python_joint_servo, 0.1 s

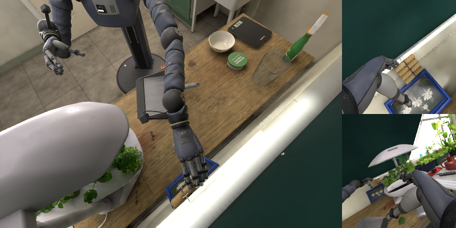R joints 31 22 -24 135 26 -60 77, 507 -21 1014, 34 88 -34, 90 -20 38, 96, tips 15 -12 123, 21 106 124, 4 106 125, -13 107 122, -28 104 102. L joints 79 28 -45 31 20 -31 35, 865 461 953, 58 17 -80, -73 -33 -60, 96, tips 15 12 123, 21 -106 124, 4 -106 125, -13 -107 122, -28 -104 102. Torso joints 539. Camera 885 447 1470, -37 -10 -93, -10 99 -6
right.servo_j([0.544, 0.384, -0.410, 2.348, 0.458, -1.047, 1.350])
right.gripper.move(0.096)
right.move_thumb(0.015, -0.012, 0.123)
right.move_index(0.021, 0.106, 0.124)
right.move_middle(0.004, 0.106, 0.125)
right.move_ring(-0.013, 0.107, 0.122)
right.move_little(-0.028, 0.104, 0.102)
left.servo_j([1.387, 0.486, -0.783, 0.540, 0.341, -0.539, 0.618])
left.gripper.move(0.096)
left.move_thumb(0.015, 0.012, 0.123)
left.move_index(0.021, -0.106, 0.124)
left.move_middle(0.004, -0.106, 0.125)
left.move_ring(-0.013, -0.107, 0.122)
left.move_little(-0.028, -0.104, 0.102)
torso.move(0.539)

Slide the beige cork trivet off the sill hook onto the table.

left.servo_j([1.375, 0.503, -0.761, 0.586, 0.355, -0.558, 0.646])
